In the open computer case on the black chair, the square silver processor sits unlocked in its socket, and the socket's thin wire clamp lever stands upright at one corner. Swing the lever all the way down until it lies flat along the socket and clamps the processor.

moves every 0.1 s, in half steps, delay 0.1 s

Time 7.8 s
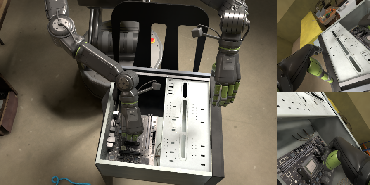C560 R490727330489598484524487404000t521545580i518549625m506544574r490540566l478538560e428668406 L558684356499600500506500600096t515512623i521394624m504394625r487393622l472396602e586675439

R474514505498500516500
R478516506499500514500
R479516504500500513500
R482516504500500510500
R485518504500500507500
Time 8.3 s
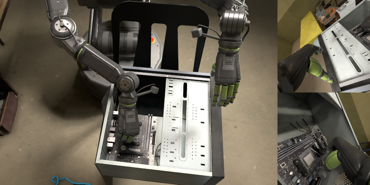C560 R484731331475595484526491404000t521545580i517550625m506544574r490540566l478538560e429670406 L558684356499600500506500600096t515512623i521394624m504394625r487393622l472396602e586675439

R488518503501500506500
R491516506501500506500
R494516505i500496499
R496514505
R496508505i500496498
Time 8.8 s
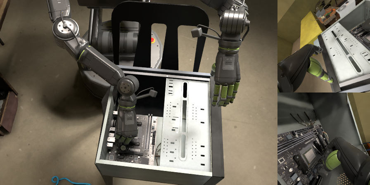C560 R481735331469594484526492404000t521545580i517550625m506544574r490540566l478538560e430672407 L558684356499600500506500600096t515512623i521394624m504394625r487393622l472396602e586675439

Ri500496498
Ri501495498
R500500503i499500500
hold
R500494503i500499500
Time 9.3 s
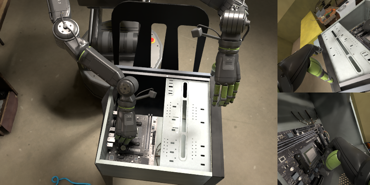C560 R481737331469594484526492404000t521545580i517548624m506544574r490540566l478538560e430672407 L558684356499600500506500600096t515512623i521394624m504394625r487393622l472396602e586675439

R502478501
R503458502500500497500i500497499
R509432504499500494500i501493498
R517414508500500490500
R521402509501500486500i500497499
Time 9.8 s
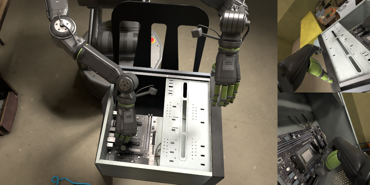C560 R482729331471594484526492404000t521545580i517548625m506544574r490540566l478538560e428668406 L558684356499600500506500600096t515512623i521394624m504394625r487393622l472396602e586675439

R520398507500502483500i500501500
R520396507500502483500
R517398508500500483500i500502501
R512406507501500486500i500502501e490466497
R508420506501500488500
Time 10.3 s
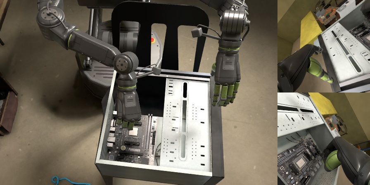C560 R487705333484597484524488404000t521544580i518545624m506544574r490540566l478538560e423655403 L558684356499600500506500600096t515512623i521394624m504394625r487393622l472396602e586675439

R505440504500500493500i499502501
R500460503499500494500
R499480502
hold
Ri500501500
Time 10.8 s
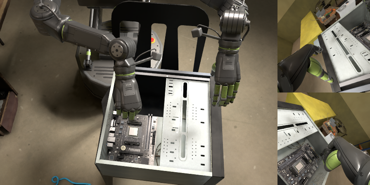C560 R490689334492598484523486404000t521544580i517547624m506544574r490540566l478538560e421649403 L558684356499600500506500600096t515512623i521394624m504394625r487393622l472396602e586675439

hold
hold
hold
R498496503i500502501
hold
hold
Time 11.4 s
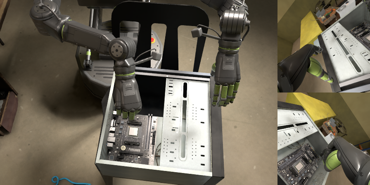C560 R490689334492598484523487404000t521544580i518546624m506544574r490540566l478538560e421649403 L558684356499600500506500600096t515512623i521394624m504394625r487393622l472396602e586675439

hold
R496534499500500503500
R494570495501500506500
R492584494501500508500
R492578494500500507500
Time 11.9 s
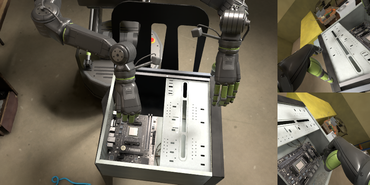C560 R489696333490598485523487404000t521544580i518548625m506544574r490540566l478538560e421653403 L558684356499600500506500600096t515512623i521394624m504394625r487393622l472396602e586675439

R491574496500500507500
R491570496500500507500
R490566497500500507500
R491560498500500507500
R490554497498500509500
